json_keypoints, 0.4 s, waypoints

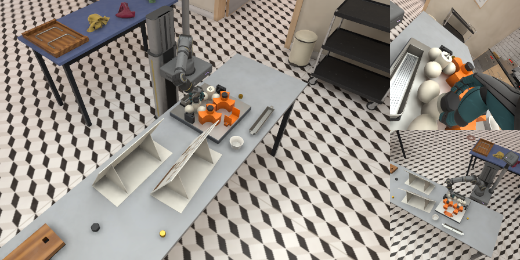R 401 -305 136, 0 -1 -100, 55 83 -1, 44, tips 13 11 104, 20 68 105, 6 68 105. Base. Camera 1198 -1328 1334, -41 52 -75, 78 62 1
{"arm": {"points": [401.3, -303.2, 255.7, 383.3, -331.6, 136.1, 418.8, -278.1, 135.3], "thumb": [13.0, 10.8, 104.4], "index": [19.8, 67.8, 105.5], "middle": [5.7, 67.5, 105.3]}, "base": [0.0, 0.0, 0.000]}

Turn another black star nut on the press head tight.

{"arm": {"points": [400.7, -304.6, 254.5, 396.4, -324.2, 134.6, 404.1, -285.9, 134.4], "thumb": [13.0, 17.5, 104.5], "index": [19.8, 63.5, 105.5], "middle": [5.7, 63.1, 105.4]}, "base": [0.0, 0.3, 0.000]}
